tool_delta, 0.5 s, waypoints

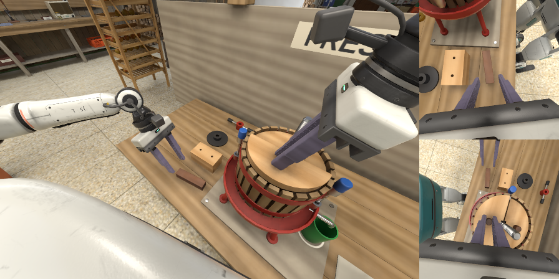R 145 231 164, -22 97 14, 54 0 84, 17. L -124 440 290, 36 92 -19, -47 0 -88, 54. Base. Camera 529, 0 73 68, 100 0 0

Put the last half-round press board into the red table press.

R494500521500499500483 B500500500
